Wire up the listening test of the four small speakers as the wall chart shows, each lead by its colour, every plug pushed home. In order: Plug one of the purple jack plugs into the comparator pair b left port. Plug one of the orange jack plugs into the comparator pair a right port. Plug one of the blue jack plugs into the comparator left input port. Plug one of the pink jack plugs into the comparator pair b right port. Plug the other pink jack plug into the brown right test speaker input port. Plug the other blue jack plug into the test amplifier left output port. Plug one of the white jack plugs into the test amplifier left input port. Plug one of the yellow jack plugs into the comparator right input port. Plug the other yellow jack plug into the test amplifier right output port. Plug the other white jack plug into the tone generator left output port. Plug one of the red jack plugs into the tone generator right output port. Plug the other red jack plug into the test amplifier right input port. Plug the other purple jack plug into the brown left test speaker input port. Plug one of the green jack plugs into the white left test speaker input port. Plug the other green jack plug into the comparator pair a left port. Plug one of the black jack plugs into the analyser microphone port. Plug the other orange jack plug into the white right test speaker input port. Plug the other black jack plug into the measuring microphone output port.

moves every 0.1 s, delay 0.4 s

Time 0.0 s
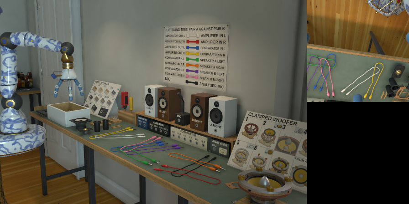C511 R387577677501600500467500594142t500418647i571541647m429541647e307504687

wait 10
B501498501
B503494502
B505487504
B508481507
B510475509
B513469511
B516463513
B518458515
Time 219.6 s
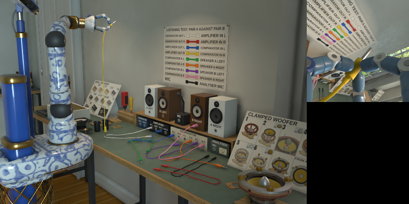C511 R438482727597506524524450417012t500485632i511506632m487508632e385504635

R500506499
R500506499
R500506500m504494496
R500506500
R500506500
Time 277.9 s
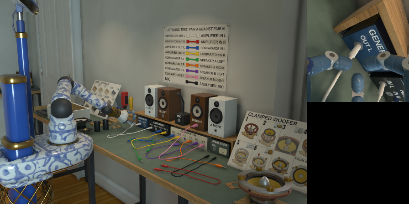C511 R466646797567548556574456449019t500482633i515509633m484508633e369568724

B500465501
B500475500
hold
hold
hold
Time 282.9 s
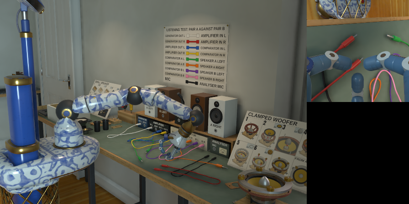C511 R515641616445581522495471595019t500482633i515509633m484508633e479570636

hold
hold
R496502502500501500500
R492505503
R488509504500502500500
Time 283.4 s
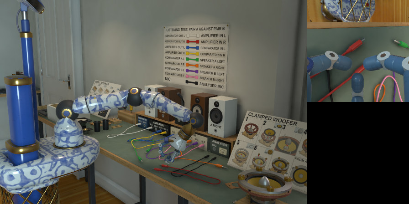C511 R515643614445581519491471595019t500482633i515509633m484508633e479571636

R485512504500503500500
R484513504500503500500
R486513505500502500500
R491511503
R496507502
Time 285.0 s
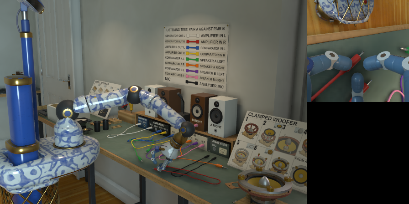C511 R506655617446581523496471596019t500482633i515509633m484508633e478570644

R500502500
hold
hold
R500501500
R500502500
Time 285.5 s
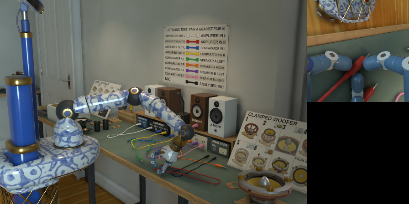C511 R506658616447582523497471596019t500482633i515509633m484508633e478572643

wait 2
R500501500500499501500
Rt500502501i498499500m502498500
Rt500505500i496497500m504497500
hold
R500500501t500505500i496497500m504497500
Rt500499500i495498500m499500500
Ri495498500
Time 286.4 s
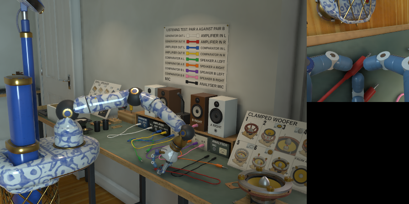C511 R506658616447582523497471596017t500483633i514508633m486509633e478573643

Rt500502498i498499498m503498497
Rt500505497i496498496m507496496
Rt500505498
Rt500503499i499500500m504496498
Ri501501502
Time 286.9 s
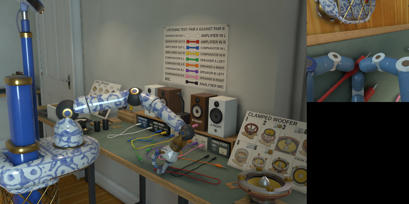C511 R506658616447581523497471596011t500486633i509505633m487508633e478573643

Rt500503498i502501502
Rm503495497
hold
hold
R500498500
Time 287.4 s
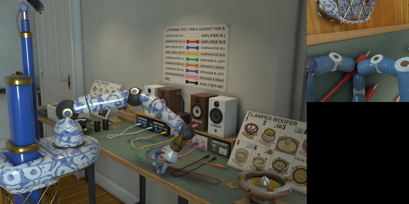C511 R506658616447581523497471596007t500487633i507504631m489508633e478573643

R500495500
R500492500500501501500i499500500m502495498
R500490500501503501500
R501488499502505501500
R501486499503507502500i500500499
R502485499504510503500
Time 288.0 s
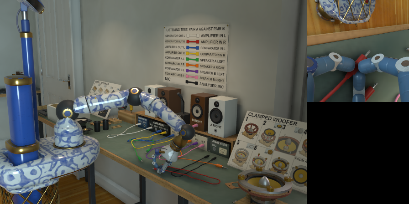C511 R506657616447581523497471596008t500487633i509505632m489508633e478572643

R502485500504513503500
R502485499505515503500
R503487499506516503500
R503488499506517503500e499492478
R503487499506517503500e497488477
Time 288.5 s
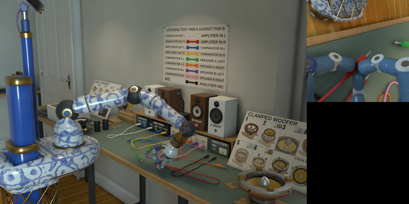C511 R507650617447579532508467594008t500487633i508505631m489508633e478570639

R502487499507517504500e495487476
R502488500507517504500e495487477
R502488499506517503500e494486479
R503487499506517503500e493486481
R502487500506517504500e493486484
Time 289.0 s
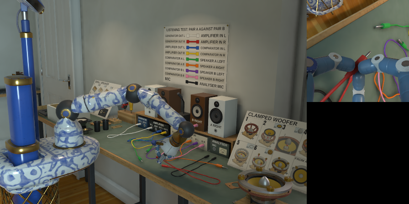C511 R509643617456572554538460584008t500487633i508505631m489508633e478565629

R502488500506517504500e492486485
R502488499506517503500e491485485
R502487499506517503500e491485488
R502487500506517503500
R502487500506517503500
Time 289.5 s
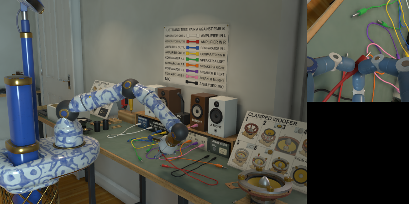C511 R510636617472562574564455562008t500487633i508505631m489508633e474558618

R502486500506517502500
R503486500505517501500
R503486500505517500500
R503485500505517499500
R503484499505517498500
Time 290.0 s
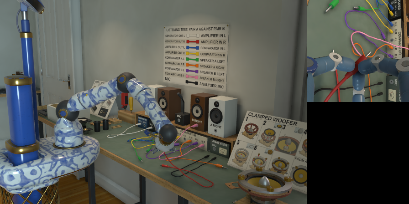C511 R512629617495552585583454533008t500487633i508505631m489508633e470550613

R504483499505517497500
R504483500504517497500
R504483501504517496500
R504483501504517496500
R505483500504517496500
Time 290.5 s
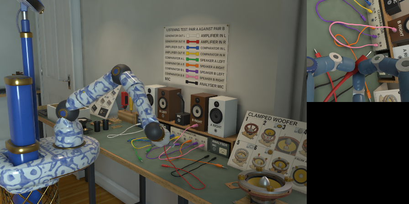C511 R515620618523543587588452500008t500487633i508505631m489508633e464540613

R505483500504517496500
R505483500504517496500
R504483500504517496500
R504483501504517496500
R505482501504518496500
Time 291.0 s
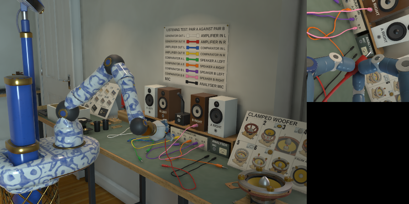C511 R518611617553534577579448468008t500487633i508505631m489508633e455529615

R505483501503518496500
R505483501503517496500m502495497
R505483501504517496500t500504497i499500500m503495496
R505483501504517496500m503495497
R504483501504517496500
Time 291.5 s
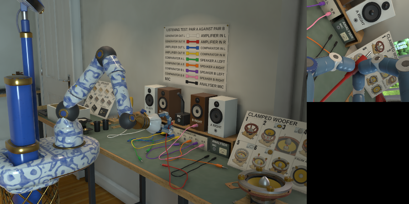C511 R522601617578524558560446441008t500487633i508505630m489508633e446520620

R504480502504516496500i499499500m504495496
R504477502503515496500
R503472502502513497500
R503467503502510498500m504494496
R502461504502506498500m504495496
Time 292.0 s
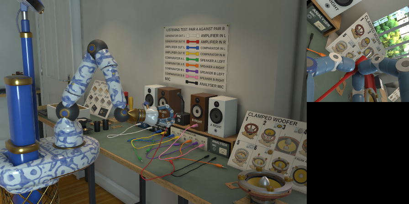C511 R525592617594514531534447422008t500487633i508505630m488507633e435513626

R501456504501504499500i501500501m503496498
R500451504
R499447505m503496497
R499446505
R499446505
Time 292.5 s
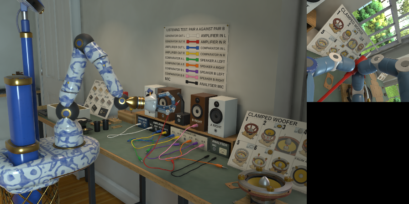C511 R527575617599508511514450415008t500486633i507505630m488507633e418506629

R499446505500499500500
R499446505
R500446505500499500500
R500446505
R499448504500499499500
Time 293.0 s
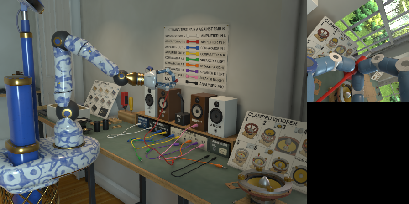C511 R527547620599508509512450414008t500487633i508505631m488507633e393504626

R499449504
R499448504
R500447504t500503498i499500499e513514446
R501448505500499500500e520511463
R500448508500498500500
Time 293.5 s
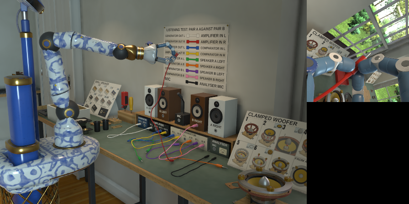C511 R526517623599508511513450415008t500487633i508505631m488507633e383505618

R499451507
R499455505
R500462505
R500469505
R500477503
